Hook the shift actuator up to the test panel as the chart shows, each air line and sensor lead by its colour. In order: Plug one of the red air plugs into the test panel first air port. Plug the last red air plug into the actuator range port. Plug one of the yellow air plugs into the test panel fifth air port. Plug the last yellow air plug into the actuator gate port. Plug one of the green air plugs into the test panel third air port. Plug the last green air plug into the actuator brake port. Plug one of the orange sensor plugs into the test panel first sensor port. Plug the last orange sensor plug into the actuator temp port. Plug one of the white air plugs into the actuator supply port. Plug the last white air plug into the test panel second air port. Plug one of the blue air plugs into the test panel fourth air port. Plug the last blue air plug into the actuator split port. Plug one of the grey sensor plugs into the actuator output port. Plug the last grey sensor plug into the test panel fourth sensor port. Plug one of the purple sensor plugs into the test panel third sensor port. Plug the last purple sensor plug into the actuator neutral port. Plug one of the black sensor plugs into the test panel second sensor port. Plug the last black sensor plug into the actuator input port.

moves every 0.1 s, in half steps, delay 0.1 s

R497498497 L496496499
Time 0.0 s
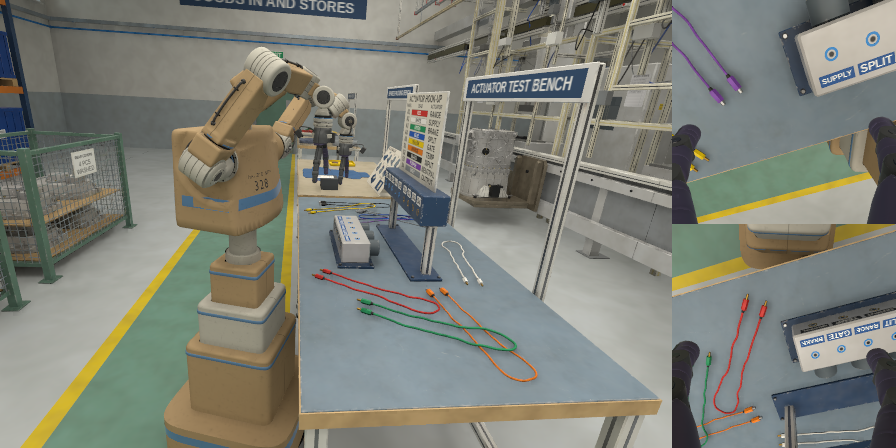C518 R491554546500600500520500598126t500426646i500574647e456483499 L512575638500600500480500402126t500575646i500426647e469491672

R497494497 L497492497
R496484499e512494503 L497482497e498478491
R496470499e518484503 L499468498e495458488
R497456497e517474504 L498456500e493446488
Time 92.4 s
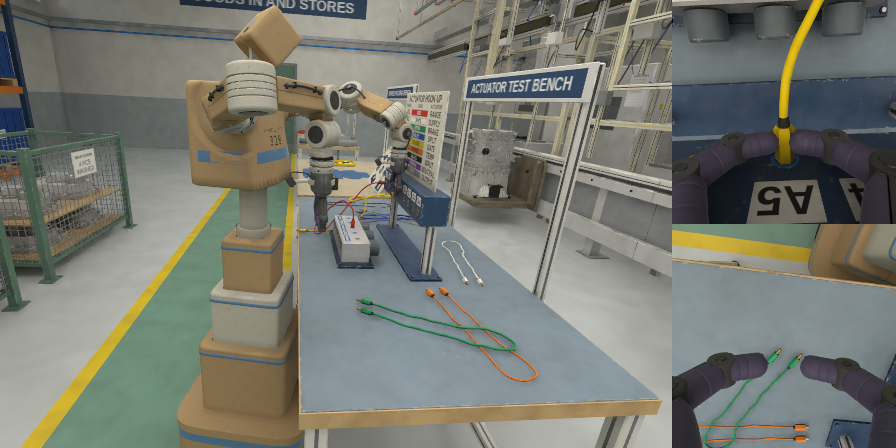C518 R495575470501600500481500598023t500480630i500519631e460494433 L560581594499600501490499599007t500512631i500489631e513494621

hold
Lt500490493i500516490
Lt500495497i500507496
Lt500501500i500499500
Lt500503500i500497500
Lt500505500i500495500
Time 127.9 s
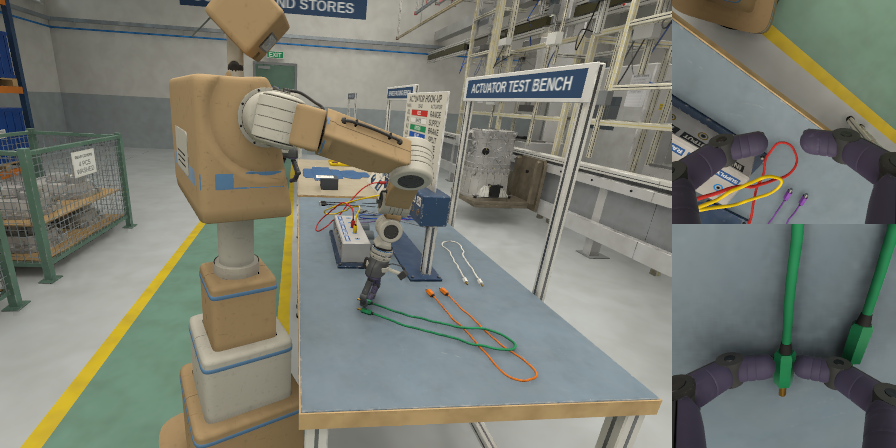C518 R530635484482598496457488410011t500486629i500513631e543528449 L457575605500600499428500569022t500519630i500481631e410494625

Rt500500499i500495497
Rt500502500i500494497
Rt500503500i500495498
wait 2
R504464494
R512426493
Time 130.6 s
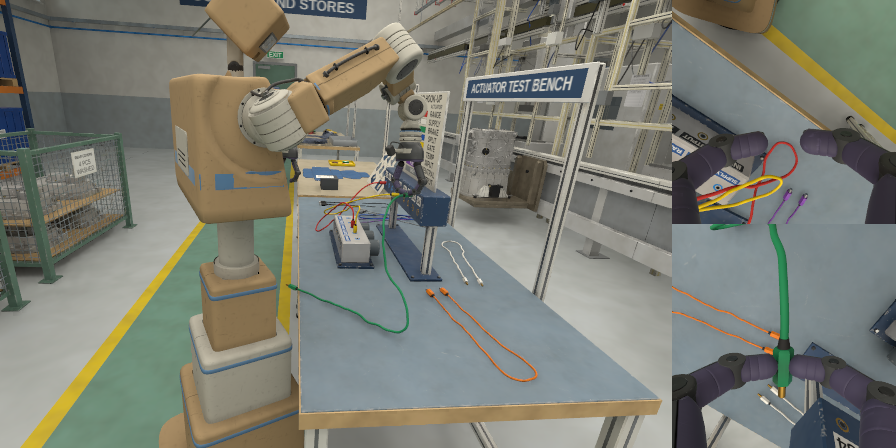C518 R553558503504599487448513584007t500487630i500511631e530472462 L457575605500600499428501569022t500519630i500481631e410494625

R506508544531540492500
hold
R498498498504502500500t500512492i500482488
Rt500508495i500487492
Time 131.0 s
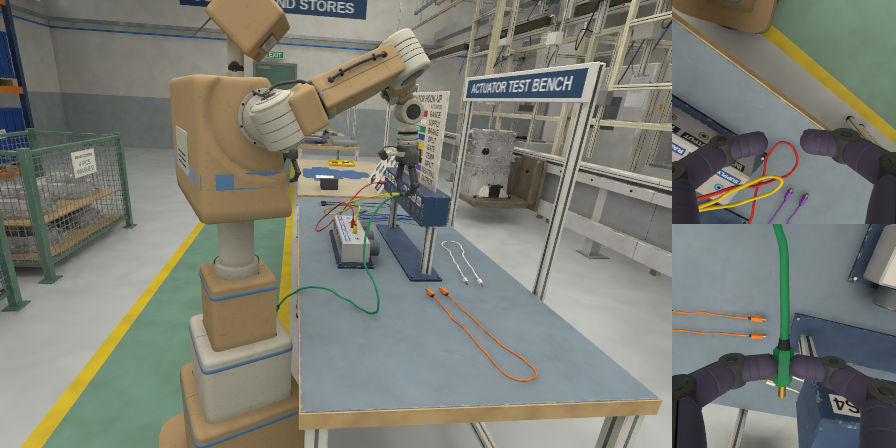C518 R554560511508600502470500595007t500487629i500511631e533475459 L457575605500600500428500569022t500519630i500481631e410495625

Rt500506496i500490494
hold
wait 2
B501502500
B501503500
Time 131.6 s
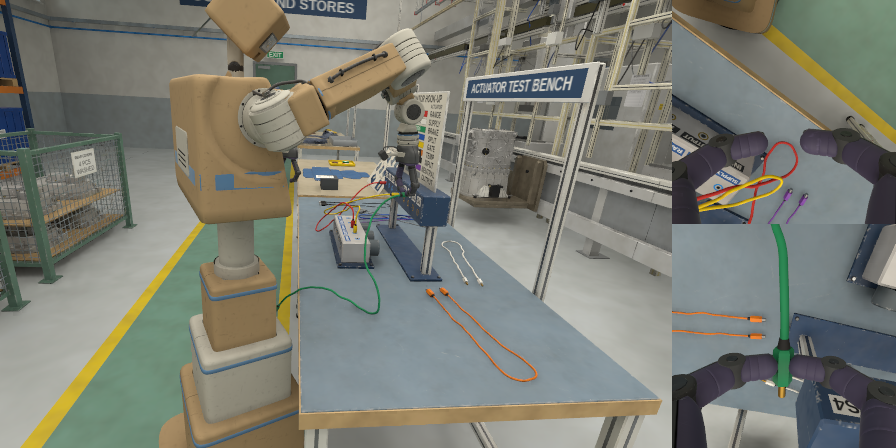C518 R554560511508600502470500595007t500487630i500511631e534475459 L457575605500600500428500569022t500519630i500481631e410495625

B501504499
B502505499
B503506499
B503507499
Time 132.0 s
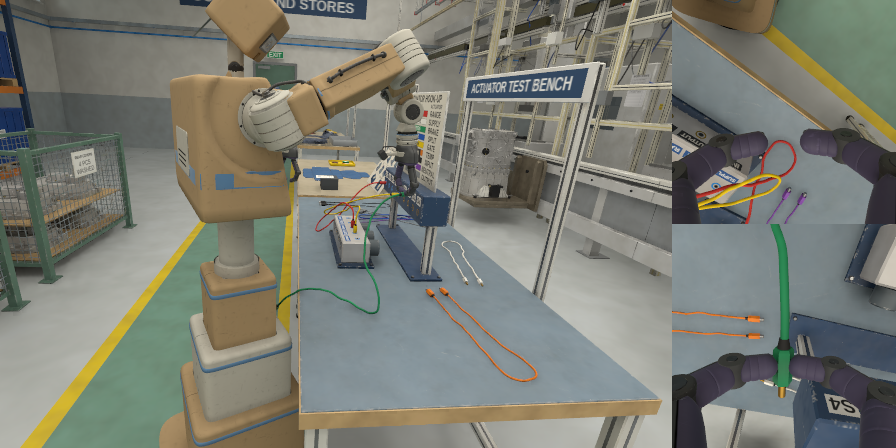C518 R554560513508600502470500595007t500487630i500511631e533475460 L457575607500600500428500569022t500519630i500481631e410495627

R498498498 B503508498
B503509498
B503510498
B503510498
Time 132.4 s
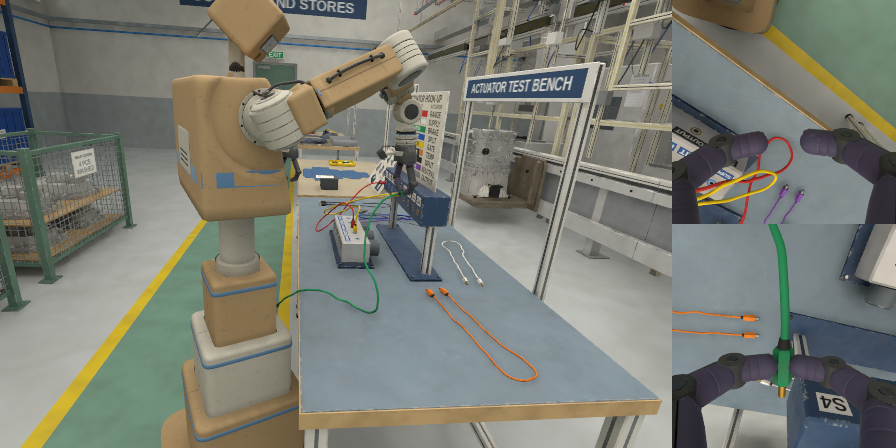C518 R554560516508600502471500596007t500487630i500511631e532475464 L457575611500600500428500570022t500519630i500481631e410495631

B503510498
B504510498
B504510498
B503510497
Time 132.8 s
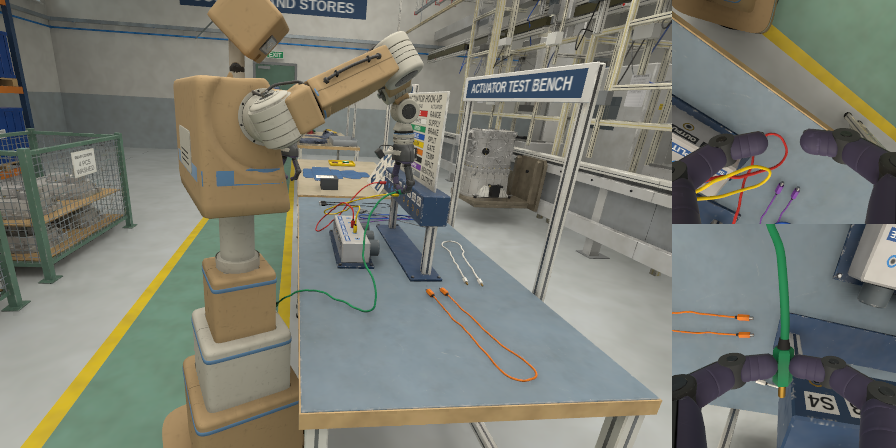C518 R553560520508600502471500596007t500487630i500511631e531475468 L457575615500600500429500570022t500519630i500481631e410495636

B503510497
B503510498
B503508499
B503507499
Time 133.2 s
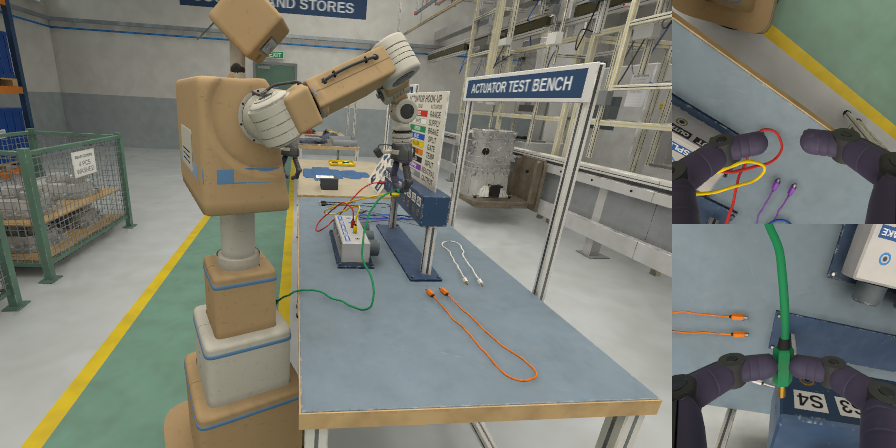C518 R552560524508600502472500596007t500487630i500511631e530475472 L457575619500600499429501570022t500519630i500481631e410495640

B503507498
B502506498
B501505499
B501504500
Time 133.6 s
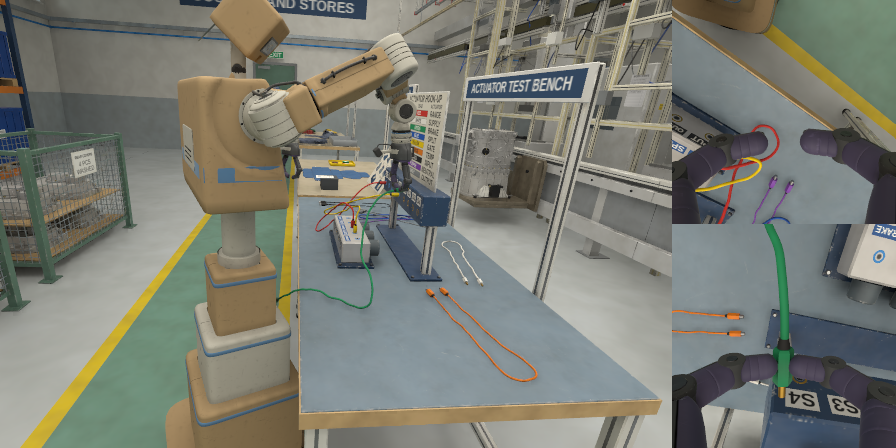C518 R552560526508600502472500596007t500487630i500511631e530475473 L457575622500600499429500571022t500519630i500481631e410494642

hold
hold
B501501499
hold
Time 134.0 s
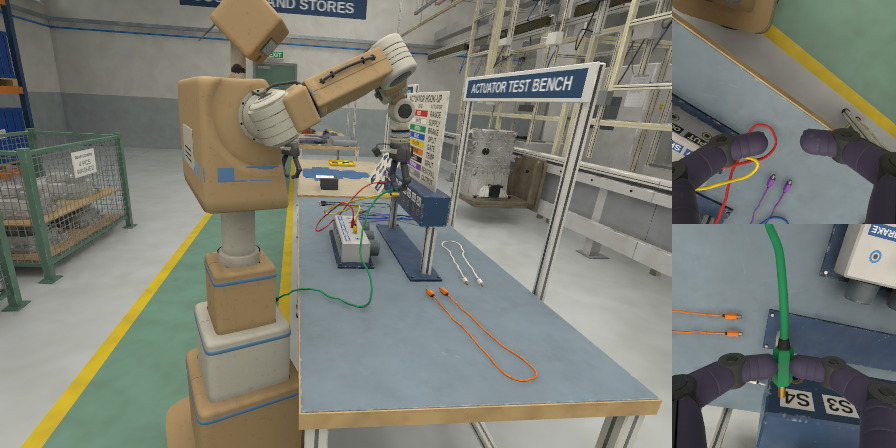C518 R552560527508600502472500596007t500487630i500511631e530475474 L457575623500600499429501571022t500519630i500481631e410494643

B501503499
B501504499
B502505499
B502506499
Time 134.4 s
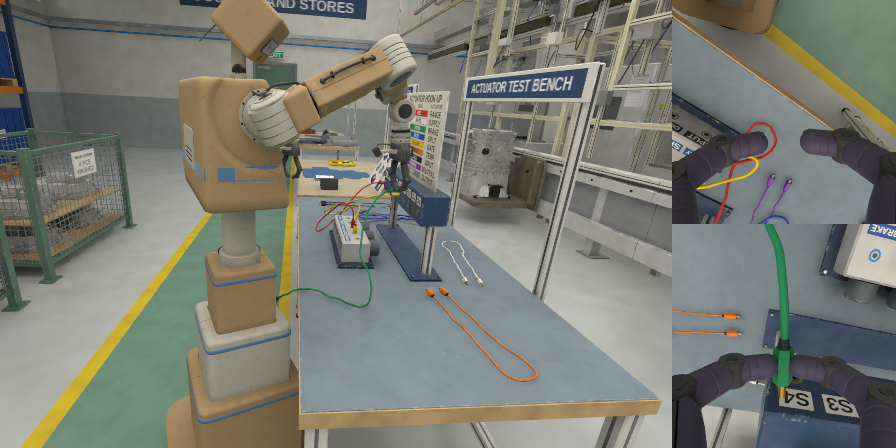C518 R552560528508600502473500596007t500487630i500511631e529475476 L457575624500600499430501571022t500519630i500481631e410495645

B502508499
B503508498
B503509498
B503510498
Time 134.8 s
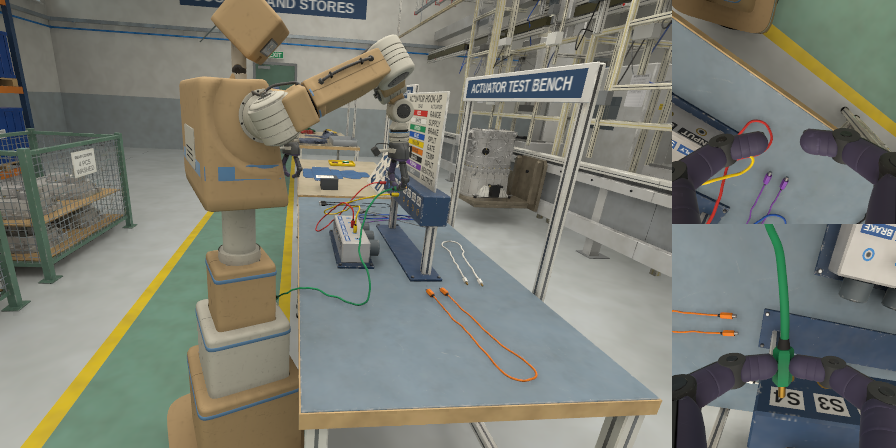C518 R551560530508600502473500596007t500487630i500511631e529475478 L457575627500600499430501571022t500519630i500481631e410495648

B504510498
B504510498
B503510498
B503510498
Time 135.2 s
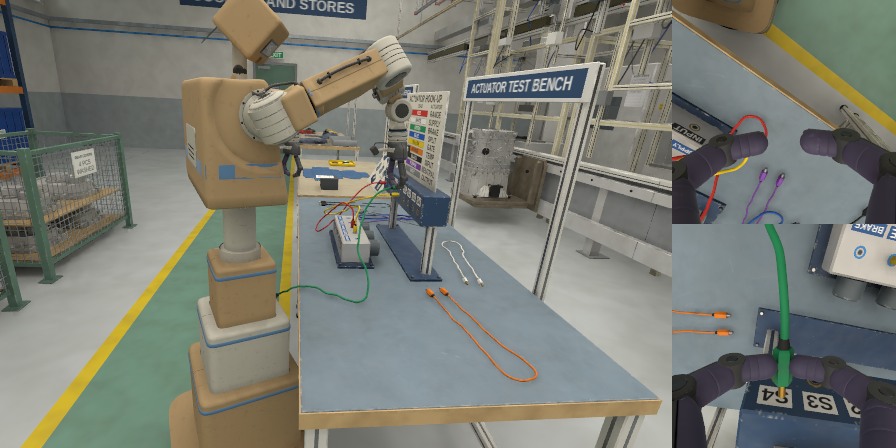C518 R551560534508600502474500596007t500487630i500511631e528475482 L457575631500600499430500572022t500519630i500481631e411495653

B504510498
B503509498
B503508498
B503508498
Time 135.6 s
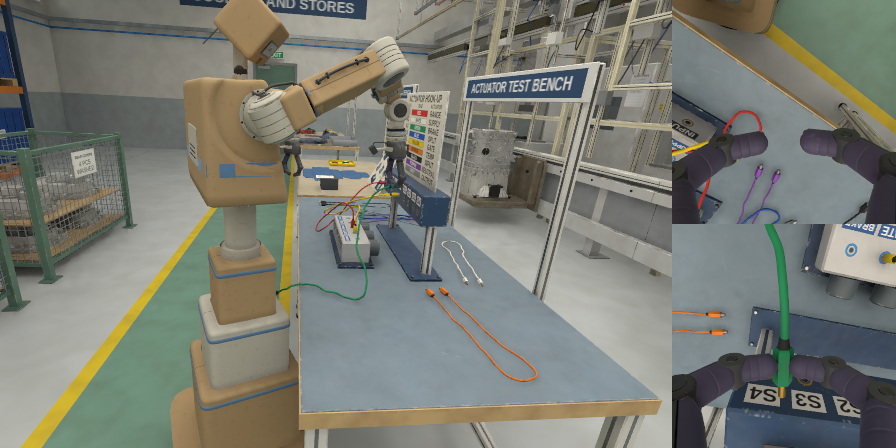C518 R550560538508600502474500597007t500487630i500511631e527475486 L457575636500600499431501572022t500519630i500481631e411495657

B502507498
B502506499
B502504499
B501503499
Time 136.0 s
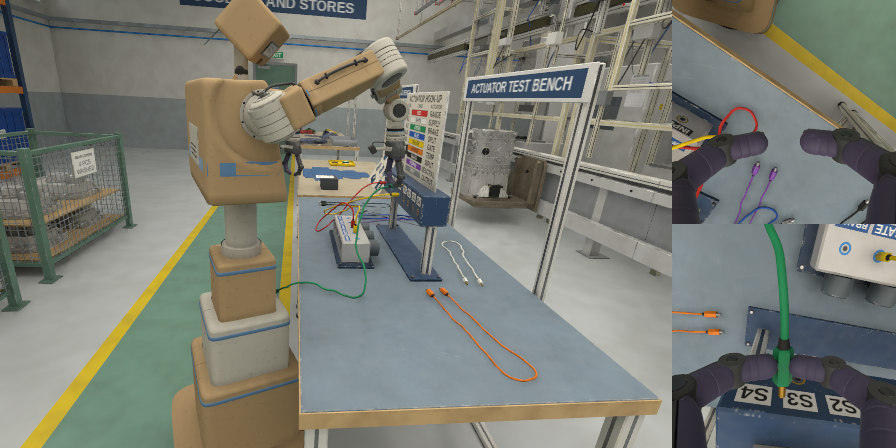C518 R550560540508600502475500597007t500487630i500511631e527475489 L457575639500600500431501572022t500519630i500481631e411494661

hold
B500501500
B501501500
B501502500
